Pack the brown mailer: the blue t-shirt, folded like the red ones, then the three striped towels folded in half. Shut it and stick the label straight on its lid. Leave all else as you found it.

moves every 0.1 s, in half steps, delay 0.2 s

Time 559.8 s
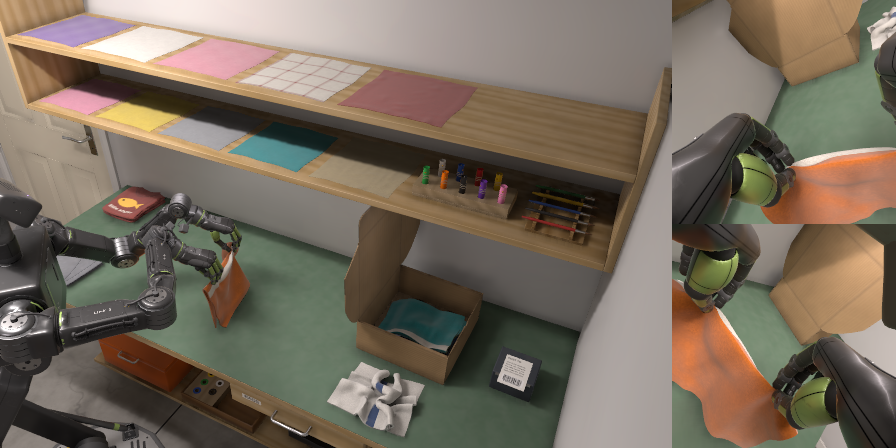C535 R405788595524597501596476517000t517544622i521558625m505555624r488552622l472555609e389750514 L413788630524597501403524489001t516458622i520441625m504442625r487446622l472445609e321797630

R505458491499482490500e511472476 L482458495499482490500
R505458491499482490500e508472477 L482458495500482488500
R505460491499482490500e508474473 L481458494500482488500
R506462490500482488500 L481460494497482489500
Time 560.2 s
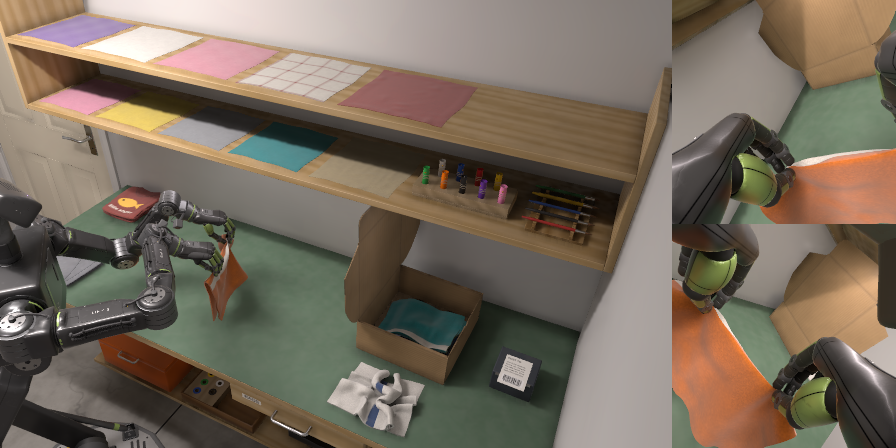C535 R407779594531595504590469530000t517544622i521558625m505555624r488552622l472555609e391744509 L410779630531595504408531476001t515457622i520441625m504442625r487446622l472445609e321797629

R506462490500484488500 L482462492497480489500
R505462491499484490500 L481462489499480490500
R505462491499482490500 L481464489499482490500
R503464490499482490500 L480464491499482490500
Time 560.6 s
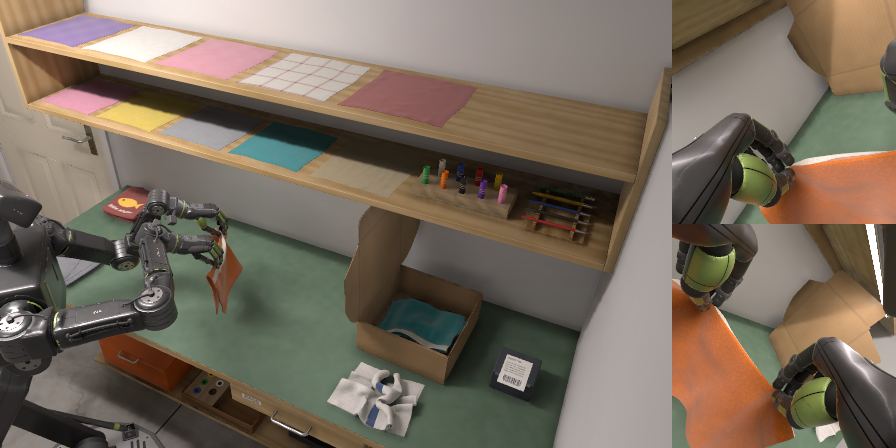C535 R409771592538592507583462541000t517544622i521558625m505555624r488552622l472555609e392740504 L406771628539592507416538463001t515457622i520441625m504441625r487446622l472445609e323797627

R503466490500482488500 L479464488499482490500
R503466490500482488500e506498469 L480464487499482490500
R503468490499482490500 L480466487499482490500
R505470491499484490500m500498499 L480468487499482490500
